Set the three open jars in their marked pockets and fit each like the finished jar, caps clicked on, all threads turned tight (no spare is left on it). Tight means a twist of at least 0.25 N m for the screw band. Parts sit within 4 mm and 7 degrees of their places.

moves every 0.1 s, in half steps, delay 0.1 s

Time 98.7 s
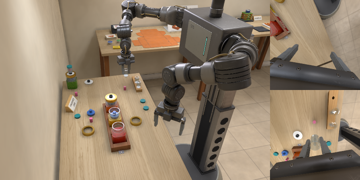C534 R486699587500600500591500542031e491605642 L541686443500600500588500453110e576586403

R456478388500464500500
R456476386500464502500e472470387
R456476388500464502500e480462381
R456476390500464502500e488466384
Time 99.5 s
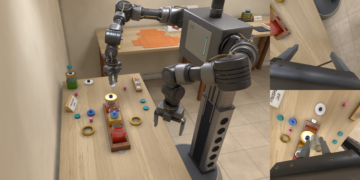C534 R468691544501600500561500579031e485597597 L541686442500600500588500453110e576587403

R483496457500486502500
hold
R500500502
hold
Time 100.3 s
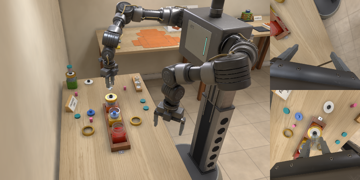C534 R466691538500600500556500583031e486597591 L541686442500600500588500453110e576587403

R502542498
R498530500
R500526500
R500524500
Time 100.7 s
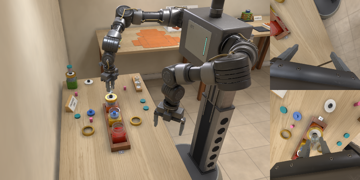C534 R466698538500600500556500583031e486602590 L541686443500600500588500453110e576587403

R502526500
R500524500
R500516500
hold
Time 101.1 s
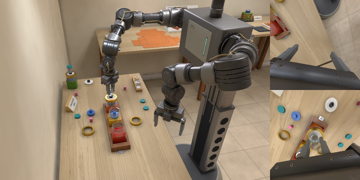C534 R466703538500600500556500583031e486606589 L541686443500600500588500453110e576587403

hold
hold
R500500500500500500513
hold
hold
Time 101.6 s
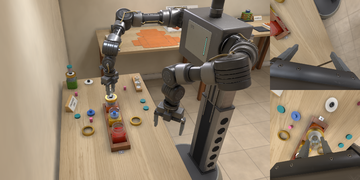C534 R466703538500600500556500583044e486606589 L541686443500600500588500453110e576587403

hold
R502482502
R502454502
R504428512500496500500
R509418532500488500500
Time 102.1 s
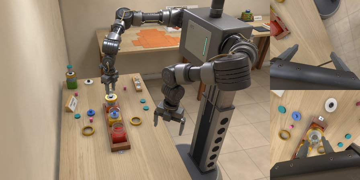C534 R466697538500600500556500583044e486601591 L541686443500600500588500453110e576587403

R518438561500478500503e498446572
R527476587500470500500e499462588
R531514601500464498500e499490596
R528538603500464498500
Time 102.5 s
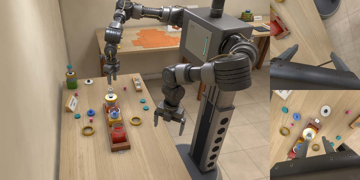C534 R470688551499600500542500591047e485593607 L541686442500600500588500453110e576587403

R527550597500464498500
R527560593500466500500
R527564589500468500500
R527566589502468500500
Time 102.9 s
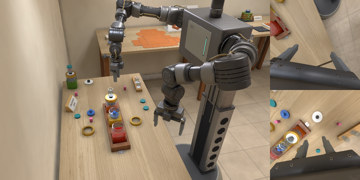C534 R475698570500600500519500598047e486599624 L541686443500600500588500453110e576587403

R527564589500468500500
R527564589500468500500e519548577
R527566591500468500500e523550579
R527566589500468500500e531556581
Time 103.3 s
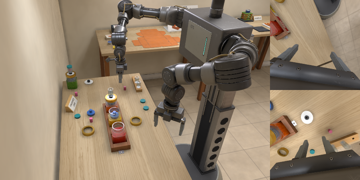C534 R481711587500600500497500600047e490608639 L541686443500600500588500453110e576587403

R523560581500472500500e533550577
R520546565500476500500e530540559
R513530542500484502500e519522533
R507516520
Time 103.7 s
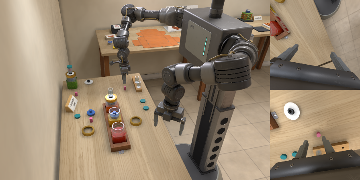C534 R485722602500600500478500598047e495616651 L541686443500600500588500453110e576587403

hold
hold
hold
R500518500500496500500
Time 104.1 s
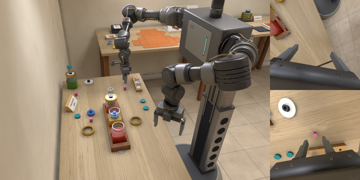C534 R486723603500600500477500597047e495616651 L541686442500600500588500453110e576587403

R500538500500494500500
R502552500500494500500
R500550500500496500500
R500542500
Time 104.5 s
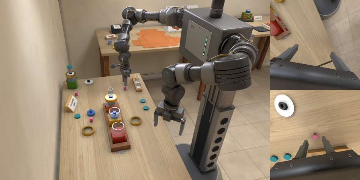C534 R486730603500600500473500596047e495622649 L541686443500600500588500453110e576587403

R500530500500500500468
R500514500500504500500
R500504500500508500500
R500500498
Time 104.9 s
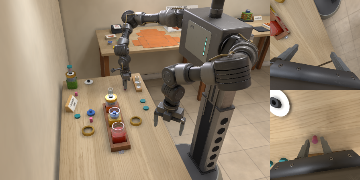C534 R486736604500600500474500597023e495624648 L541686443500600500588500453110e576587403

hold
R500500500500500500495
hold
hold
hold
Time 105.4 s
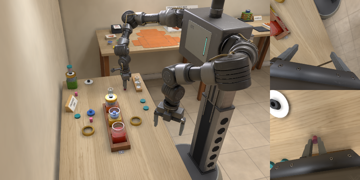C534 R486736603500600500477500597018e495624648 L541686443500600500588500453110e576587403

hold
R500470498
R498438494500498500500
R493414474500490500500
R490412454500482500500e481444471
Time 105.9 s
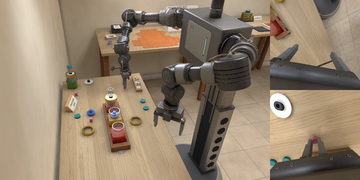C534 R485728603500600500476500597018e495619649 L541686443500600500588500453110e576587403

R480416431500476500500e472446447
R475426419502472500500e468452431
R473434413502468498500e468456427
R473436411500468500500e475456423
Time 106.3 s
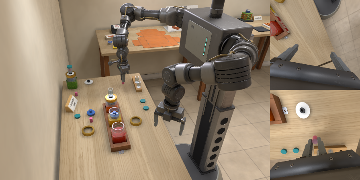C534 R481712589500600500459500591018e489609637 L541686443500600500588500453110e576587403

R475436413500468500500
R475434413500468500500
R475432411500468500500
R473434411500468500500
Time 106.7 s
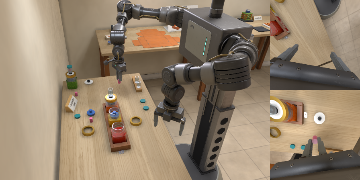C534 R476699572500600500440500580018e486600622 L541686443500600500588500453110e576587403

R475436413500468500500
R473438411500468500500
R473444407500466500500
R473456407500466500500
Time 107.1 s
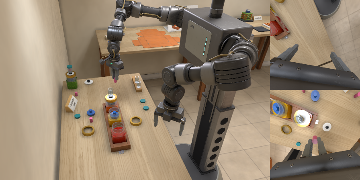C534 R471687554500600500424500565018e485592606 L541686443500600500588500453110e576587403

R475472417500470502500
R480488433500476502500
R489498464498486500500
R494500488
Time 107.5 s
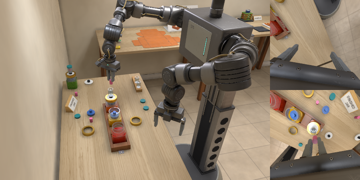C534 R467682538500600501413499549018e487590591 L541686442500600500588500453110e576587403

hold
hold
hold
R502522498e500506492
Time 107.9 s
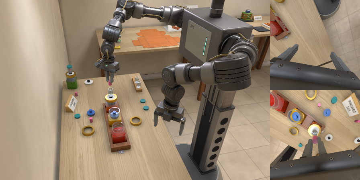C534 R466682538500600499413500548018e487590592 L541686443500600500588500453110e576587403

R502542498e498518490
R500554500e496530490
R498548502e496532492
R498540502e496532496
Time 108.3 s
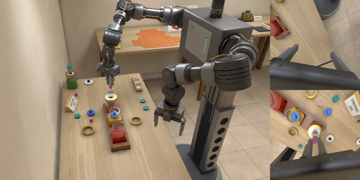C534 R466690538500600500413500549018e487595590 L541686442500600500588500453110e576587403

R502530500
R502514500
R502506500
R500500500
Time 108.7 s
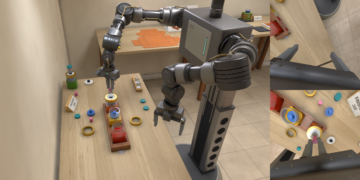C534 R466695538500600500413500548018e486598590 L541686443500600500588500453110e576587403

hold
hold
R500500500502500500511
hold
hold
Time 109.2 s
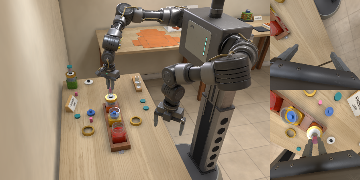C534 R466695538500600500413500549028e486598589 L541686443500600500588500453110e576587403

hold
R500484508498498500500
R497454520498494500500
R492452544500484500521
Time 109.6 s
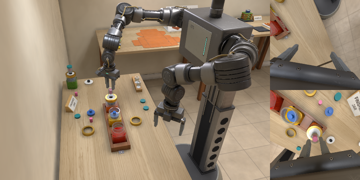C534 R466692539500600500412500547029e486596592 L541686442500600500588500453110e576587403

R487484576500472500500
R485532596500468500500
R483566593500468500500
R485588584500472500500
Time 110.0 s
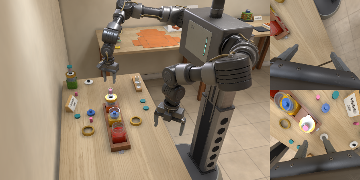C534 R463694555500600500404500529050e485595605 L541686443500600500588500453110e576587403

R488598572500474500500
R488598566500476500500
R490600566500476500500e499572538
R490590562500478502500
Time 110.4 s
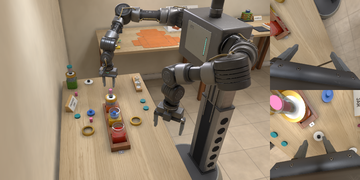C534 R461714569500600500401500512050e484608613 L541686442500600500588500453110e576587403

R492576554500482502500
R493550534500488502500e505538520
R497524516
R500504502
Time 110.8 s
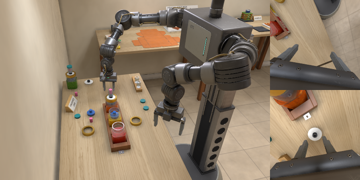C534 R459725577500600500400500503050e485616617 L541686443500600500588500453110e576587403

hold
hold
R502520500500496500500
R502542502500494498500
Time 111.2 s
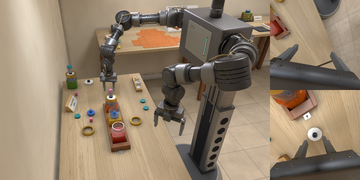C534 R460726576499600500400499502050e485617617 L541686442500600500588500453110e576587403

R504558502500494498500
R502556500500496500500
R500546498
R500532498500500502467
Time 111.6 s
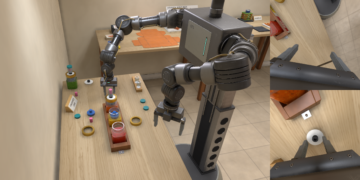C534 R460736577500600500400500499050e486625614 L541686443500600500588500453110e576587403

R500516500500504500500
R500506500500508500500
hold
R502500500
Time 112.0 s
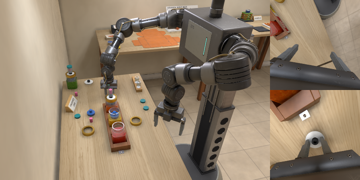C534 R460739577500600500400500503021e486627613 L541686443500600500588500453110e576587403

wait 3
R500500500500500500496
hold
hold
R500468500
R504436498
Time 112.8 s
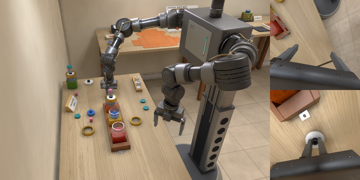C534 R460739577500600500400500503020e486625614 L541686443500600500588500453110e576587403

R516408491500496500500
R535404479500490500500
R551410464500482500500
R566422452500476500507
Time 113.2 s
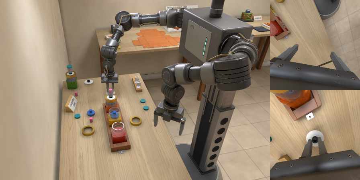C534 R464721574499600500400499498017e485612618 L541686443500600500588500453110e576587403

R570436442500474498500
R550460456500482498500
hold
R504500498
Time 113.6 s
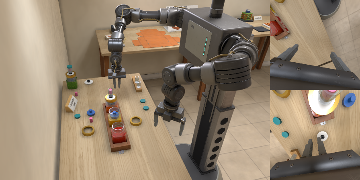C534 R475710565499600500401499484017e484607615 L541686442500600500588500453110e576587403

hold
R496504506500502500500
R483516515500512500500
R469534529500522500500
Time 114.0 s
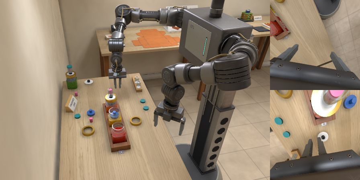C534 R475711565500600500401500485017e484607615 L541686443500600500588500453110e576587403

R457550541500530500500
R452558546500532500533
R459556541500528500500
R471544531500520500500
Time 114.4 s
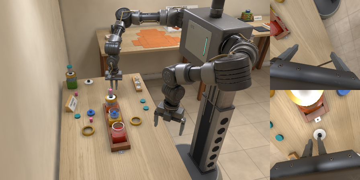C534 R467721573500600500400500505020e485615619 L541686443500600500588500453110e576587403

R486522514
R494506504
hold
hold
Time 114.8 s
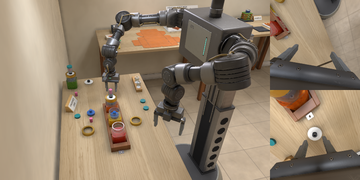C534 R464725576500600500401500511050e485618619 L541686443500600500588500453110e576587403

hold
hold
R502500500500502500500
hold
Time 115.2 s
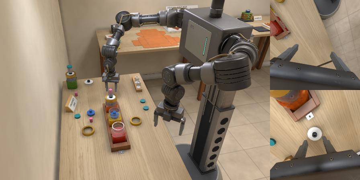C534 R464725576500600500401500511050e485618619 L541686443500600500588500453110e576587403

hold
hold
R500520500500496500500
R500542500500492500500
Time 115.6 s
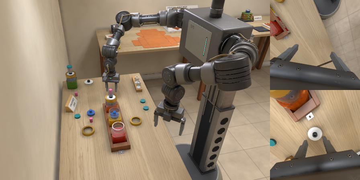C534 R464725576500600500401500512050e485618619 L541686443500600500588500453110e576587403

R500556498
R498554498
R500546498
R502532500500500500467
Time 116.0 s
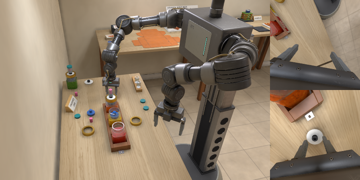C534 R464736575500600500400500508050e486626615 L541686443500600500588500453110e576587403

R500516500500502500500
R500506500500506502500
R500500500498506502500
hold
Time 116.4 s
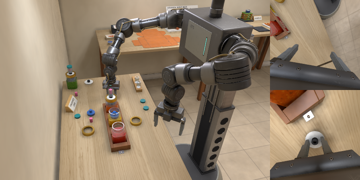C534 R464739575500600500401500511023e486628615 L541686443500600500588500453110e576587403

R500498500500502500496
hold
hold
R500500500
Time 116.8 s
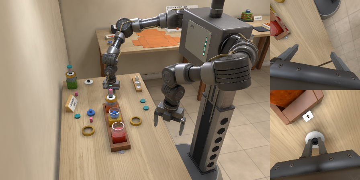C534 R464739575500600500401500512020e486627615 L541686443500600500588500453110e576587403

hold
hold
R502466500
R506430498500498500500
R518402487500492500500
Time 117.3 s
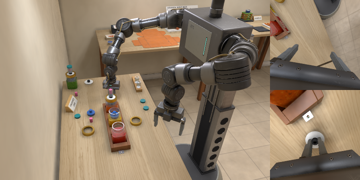C534 R464735575499600500401499512020e486623617 L541686443500600500588500453110e576587403

R541402471500486498500
R562412452500478498500e494438492
R574430437500474498500e493448468
R579448423500470500500
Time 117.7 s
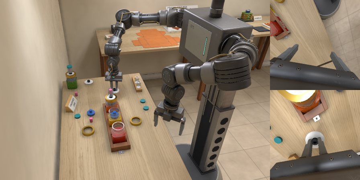C534 R473717569500600499400500501020e485611616 L541686443500600500588500453110e576587403

R573456414502468500500
R561462402500468500500
R548464394500468498500
R528470389500468498500
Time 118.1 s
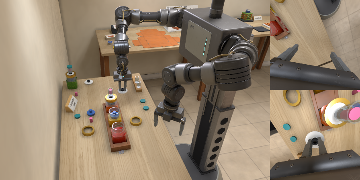C534 R486708551499600499402499480020e484606601 L541686443500600500588500453110e576587403

R510472384500466500500
R488476384500466500500
R470478385500466500500
R452482388498466500500
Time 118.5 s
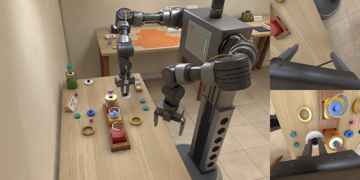C534 R487703529500600500409500458020e488603579 L541686443500600500588500453110e576587403

R443488398498468502500
R443492416498472502500
R452496436500478502500
R469498465500488502500
